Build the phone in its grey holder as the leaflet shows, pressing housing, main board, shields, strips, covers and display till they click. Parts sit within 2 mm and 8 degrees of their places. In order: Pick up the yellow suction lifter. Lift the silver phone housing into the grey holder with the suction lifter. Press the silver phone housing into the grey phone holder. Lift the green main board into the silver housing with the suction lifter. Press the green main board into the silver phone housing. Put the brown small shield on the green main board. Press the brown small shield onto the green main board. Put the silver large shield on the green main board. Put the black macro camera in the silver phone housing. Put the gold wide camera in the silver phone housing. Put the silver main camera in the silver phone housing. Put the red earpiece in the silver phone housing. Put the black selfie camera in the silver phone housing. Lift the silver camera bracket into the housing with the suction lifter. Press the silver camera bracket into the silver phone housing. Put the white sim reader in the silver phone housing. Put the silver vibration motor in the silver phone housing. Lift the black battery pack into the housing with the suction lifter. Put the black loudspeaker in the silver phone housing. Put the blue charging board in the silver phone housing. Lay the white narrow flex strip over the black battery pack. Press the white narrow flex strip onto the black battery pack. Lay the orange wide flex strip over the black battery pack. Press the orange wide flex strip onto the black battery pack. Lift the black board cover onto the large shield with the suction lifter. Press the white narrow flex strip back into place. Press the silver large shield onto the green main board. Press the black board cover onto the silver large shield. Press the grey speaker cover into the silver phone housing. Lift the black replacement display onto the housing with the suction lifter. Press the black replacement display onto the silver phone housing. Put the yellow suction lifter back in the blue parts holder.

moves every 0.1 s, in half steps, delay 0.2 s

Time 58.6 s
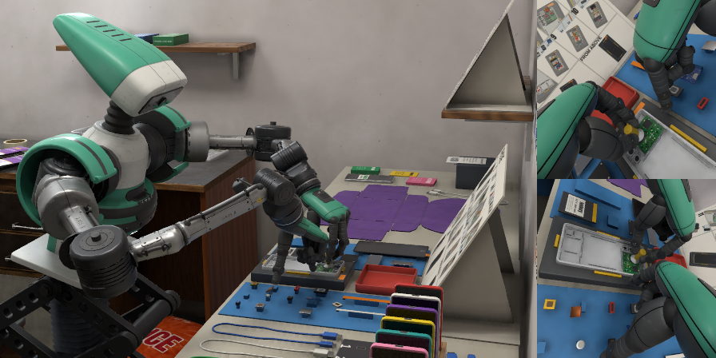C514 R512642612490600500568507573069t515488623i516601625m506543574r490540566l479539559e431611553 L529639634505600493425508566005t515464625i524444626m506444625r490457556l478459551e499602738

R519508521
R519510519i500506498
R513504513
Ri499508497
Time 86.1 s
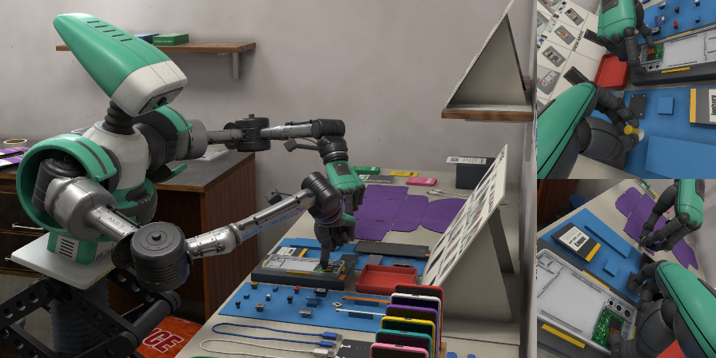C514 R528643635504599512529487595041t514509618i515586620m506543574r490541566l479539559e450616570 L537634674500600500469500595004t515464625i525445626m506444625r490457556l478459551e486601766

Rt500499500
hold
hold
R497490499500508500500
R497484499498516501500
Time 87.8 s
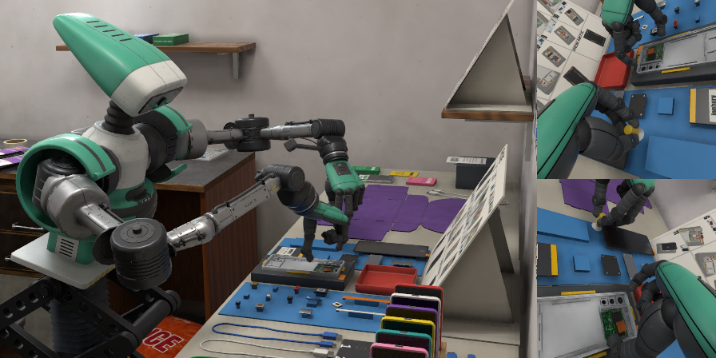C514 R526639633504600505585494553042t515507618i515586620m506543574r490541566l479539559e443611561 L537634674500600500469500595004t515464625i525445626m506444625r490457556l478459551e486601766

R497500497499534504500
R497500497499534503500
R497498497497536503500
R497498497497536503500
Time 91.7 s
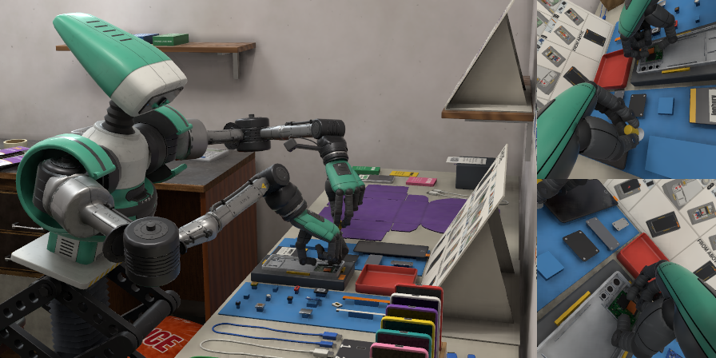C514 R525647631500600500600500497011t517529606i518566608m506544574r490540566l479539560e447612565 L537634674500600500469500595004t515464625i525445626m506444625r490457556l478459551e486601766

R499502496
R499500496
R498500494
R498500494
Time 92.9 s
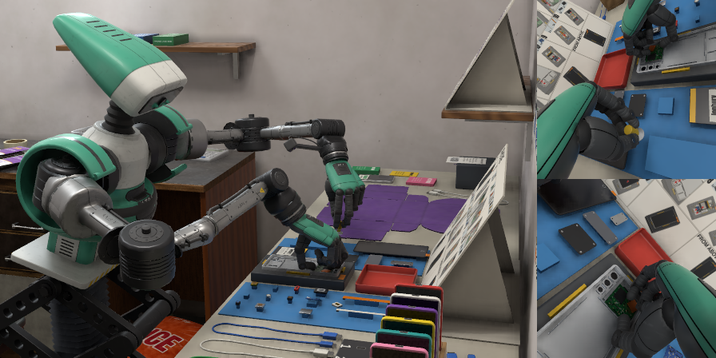C514 R524648628500600500600500497011t517529606i518566608m506544574r490540566l479539560e445612564 L537634674500600500469500595004t515464625i525445626m506444625r490457556l478459551e486601766

hold
R501498504
R504494507
R505488509
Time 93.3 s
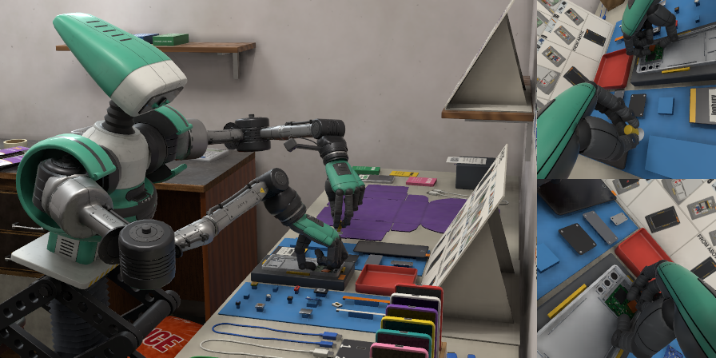C514 R524648628500600500600500497011t517529606i517565608m506544574r490540566l479539560e446612564 L537634674500600500469500595004t515464625i525445626m506444625r490457556l478459551e486601766

R503482510
R500478506
R499478503
R498484501i500501500
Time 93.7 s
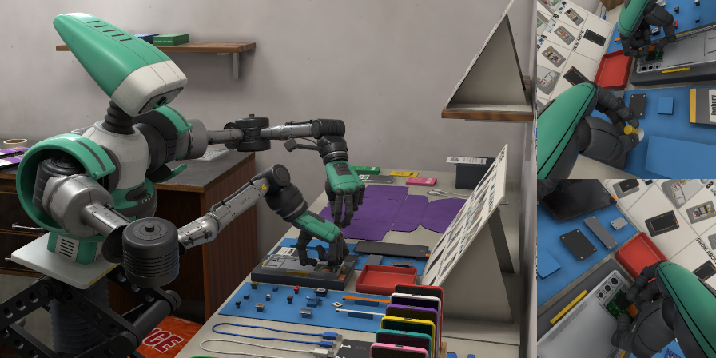C514 R525646630500600500600500497011t517529606i517565608m506544574r490540566l479539560e447611565 L537634674500600500469500595004t515464625i525445626m506444625r490457556l478459551e486601766

R500494500
hold
hold
R501498497500492500500i500499500
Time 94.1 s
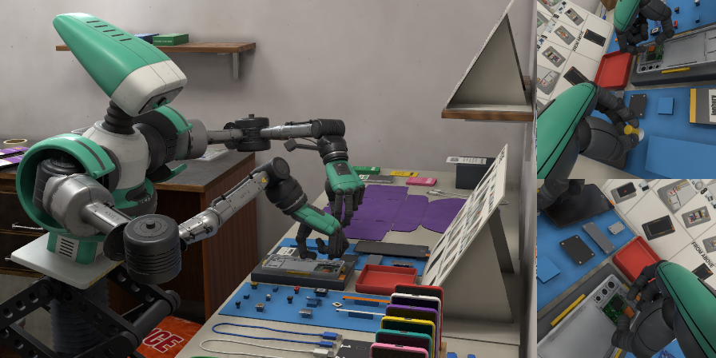C514 R525643630500600500600500497011t517529606i517566608m506544574r490540566l479539560e448611565 L537634674500600500469500595004t515464625i525445626m506444625r490457556l478459551e486601766

R503496495500482500500
R501496491499472498500
R503498489499466498500e481494481
R504498486502464499500
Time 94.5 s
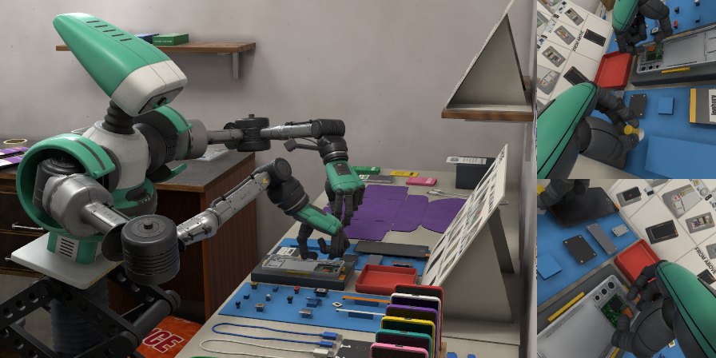C514 R526643630500600500600500506011t517529606i517566608m506544574r490540566l479539560e447610564 L537634674500600500469500595004t515464625i525445626m506444625r490457556l478459551e486601766

R504498486502464499500
R503500489500464500500
R505498488500466500500
R505498488500464500500
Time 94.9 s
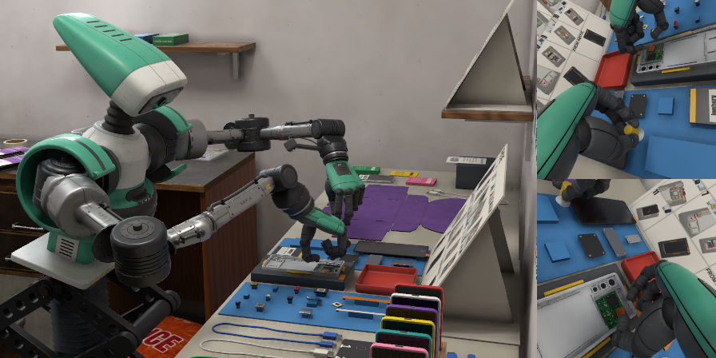C514 R526643627500600500593500536011t517529606i517565608m506544574r490540566l479539560e443610561 L537634674500600500469500595004t515464625i525445626m506444625r490457556l478459551e486601766

R505500488500464500500
R503500489502464499500
R503502489500468500500
R502514493500478500500
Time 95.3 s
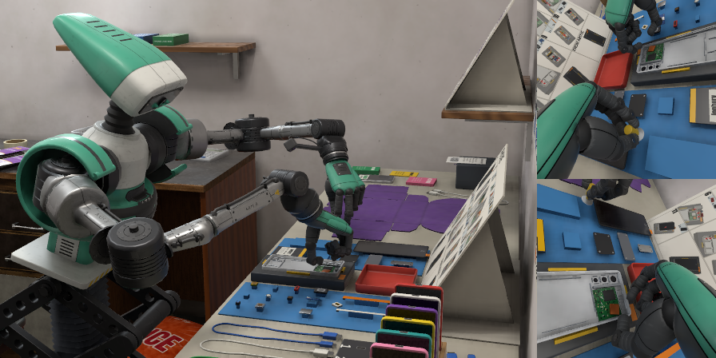C514 R527643624500600500582500557011t517529606i517565608m506544574r490540566l479539560e442610560 L537634674500600500469500595004t515464625i525445626m506444625r490457556l478459551e486601766

R501524497500488500500
R499518498500494500500
R500506500
hold
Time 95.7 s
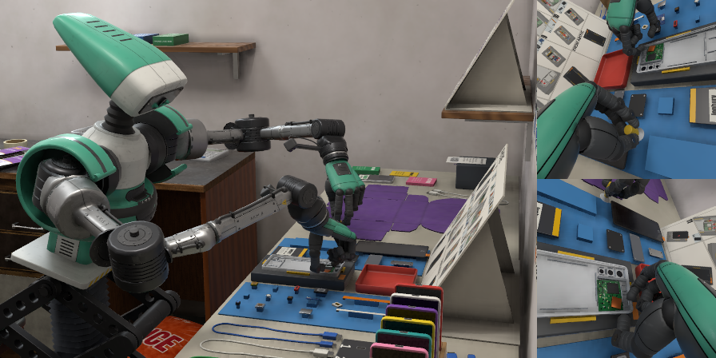C514 R528647623500600500573500568011t517529606i517565608m506544574r490540566l479539560e442612561 L537634674500600500469500595004t515464625i525445626m506444625r490457556l478459551e486601766

hold
R498504501
R497510499e497496497
R497510499
R496504501
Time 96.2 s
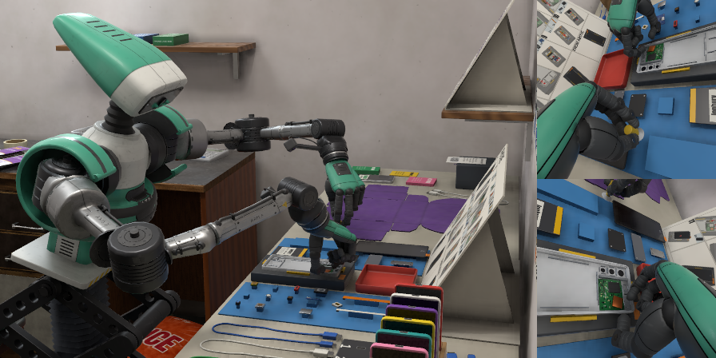C514 R528648623500600500573500568011t517529606i517565608m506544574r490540566l479539560e442612560 L537634674500600500469500595004t515464625i525445626m506444625r490457556l478459551e486601766

hold
R496500501
hold
hold
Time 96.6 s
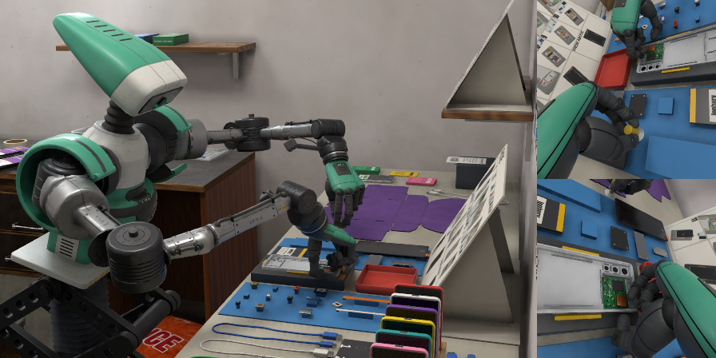C514 R527649623500600500573500568011t517529606i517565608m506544574r490540566l479539560e441612560 L537634674500600500469500595004t515464625i525445626m506444625r490457556l478459551e486601766

hold
R502490499
R504482499
R504474499
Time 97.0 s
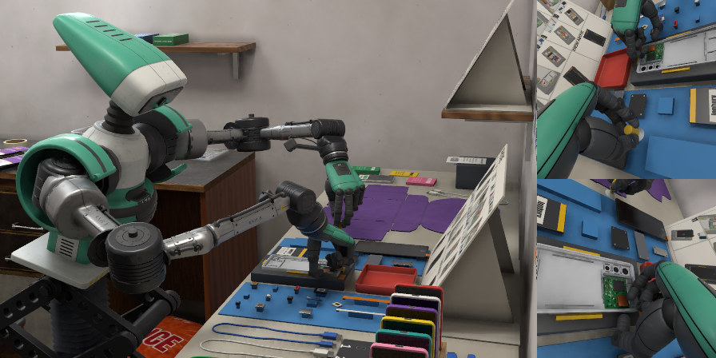C514 R527649623500600500573500568011t517529606i517565608m506544574r490540566l479539560e441612560 L537634674500600500469500595004t515464625i525445626m506444625r490457556l478459551e486601766

R502474499
R500482500
hold
hold
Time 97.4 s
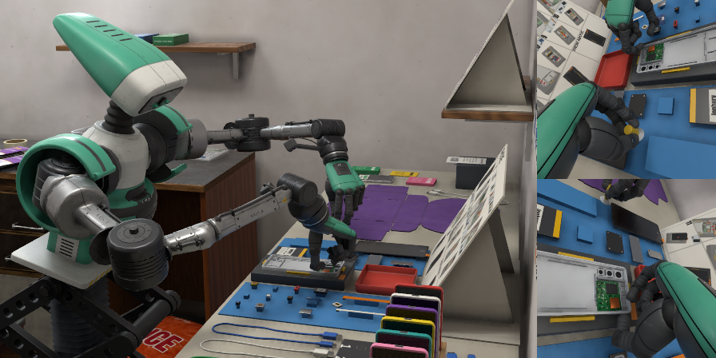C514 R528644623500600500573500568011t517529606i517565608m506544574r490540566l479539560e442610560 L537634674500600500469500595004t515464625i525445626m506444625r490457556l478459551e486601766

hold
R492506501
R484512501498500501500
R482514502
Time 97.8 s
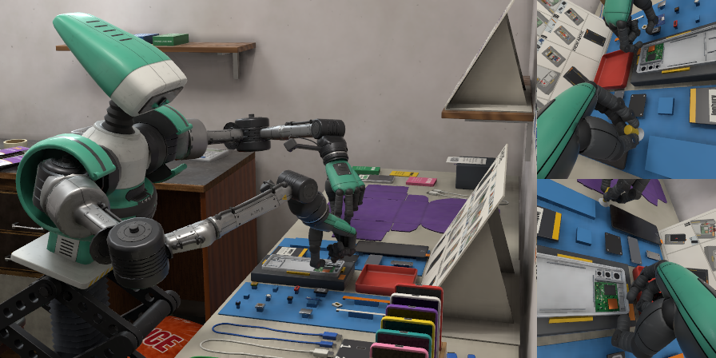C514 R528644623500600500573500568011t517529606i517565608m506544574r490540566l479539560e442610560 L537634674500600500469500595004t515464625i525445626m506444625r490457556l478459551e486601766

R484510501499500503500
R490506501
hold
hold
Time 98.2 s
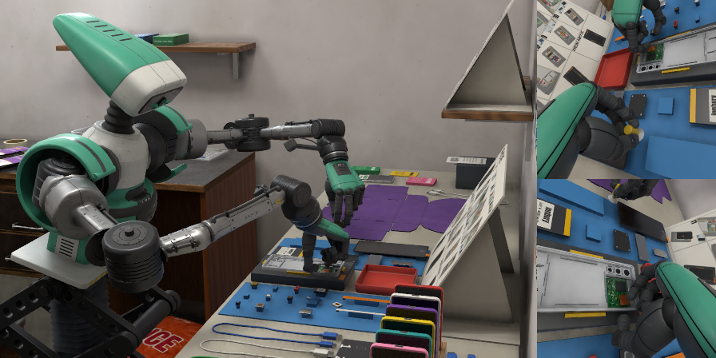C514 R524646623499600499573502568011t517529606i517565608m506544574r490540566l479539560e440611559 L537634674500600500469500595004t515464625i525445626m506444625r490457556l478459551e486601766

hold
R498504501
R499508503
R500510500
R500508500
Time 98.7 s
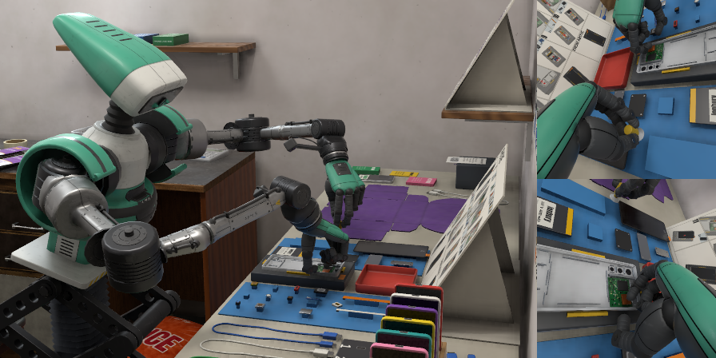C514 R524647623499600499573502568011t517529606i517565608m506544574r490540566l479539560e440612559 L537634674500600500469500595004t515464625i525445626m506444625r490457556l478459551e486601766

R500506500
R498506501
hold
Ri500501500
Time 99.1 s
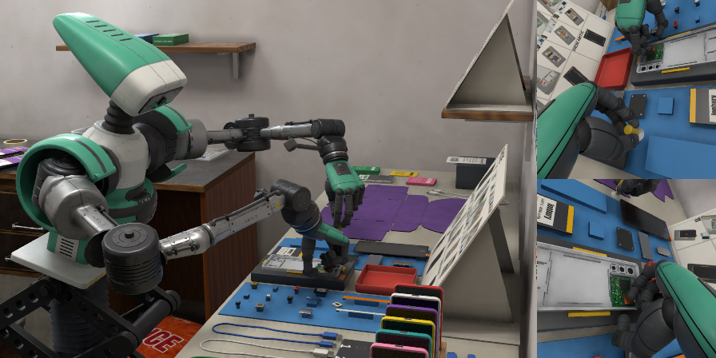C514 R524648623499600499573501568011t517529606i517565607m506544574r490540566l479539560e440612559 L537634674500600500469500595004t515464625i525445626m506444625r490457556l478459551e486601766

hold
Ri500501501
R500504500
R500506500
hold
R497508499
Ri499501502
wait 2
R498492501t500498500i499504502
R497478499
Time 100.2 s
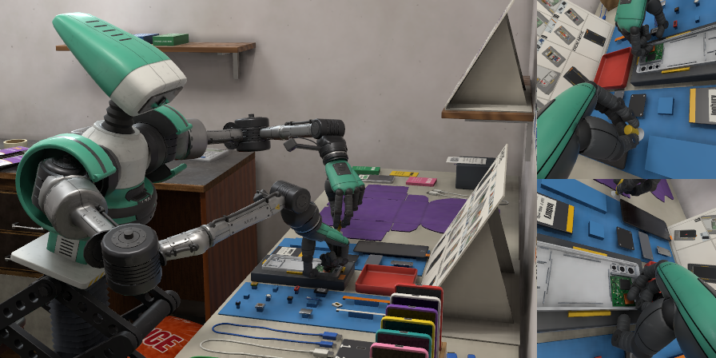C514 R524649623500600499573501568011t517529606i518565607m506544574r490540566l479539560e440613559 L537634674500600500469500595004t515464625i525445626m506444625r490457556l478459551e486601766

R498468492500506500500i499504501
R495466483500514500500i500500499
R492478469500524500500
R490492457500532500500i500498499
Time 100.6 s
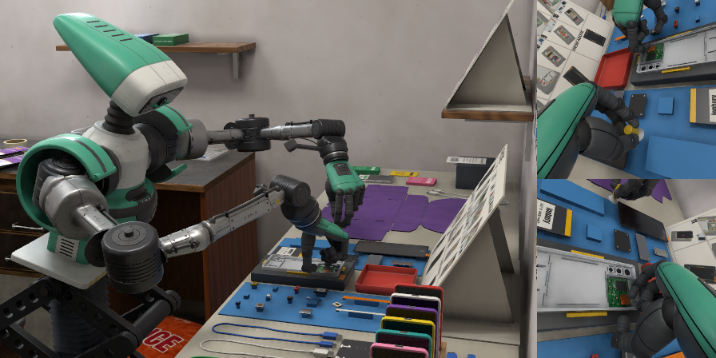C514 R524645623499600499574501567014t517527606i517569609m506544574r490540566l479539560e440611558 L537634674500600500469500595004t515464625i525445626m506444625r490457556l478459551e486601766

R487500454500536500500
R487500454500538500500e465488477
R487500454500538500500
R489498453500538500500
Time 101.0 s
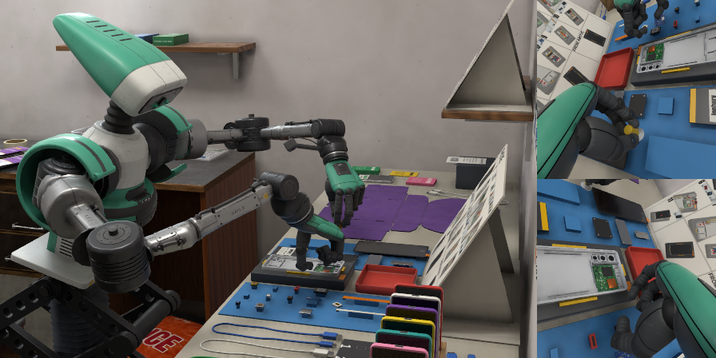C514 R521642613499600500589501546014t518527606i517568608m506544574r490540566l479539560e432609553 L537634674500600500469500595004t515464625i525445626m506444625r490457556l478459551e486601766

R489500451500538500500
R489500451499538498500
R487500452500536500500
R487500454500536500500
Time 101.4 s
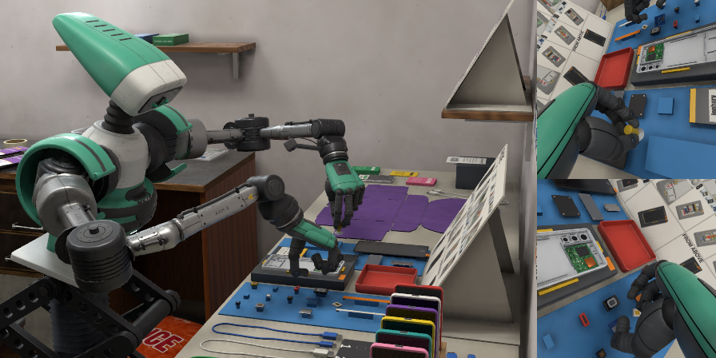C514 R519642603500600500598500519014t518526606i517568608m506544574r490540566l479539560e426608549 L537634674500600500469500595004t515464625i525445626m506444625r490457556l478459551e486601766

R487500454498538501500
R489500453498538501500
R489504453500536500500
R488512457500534500500
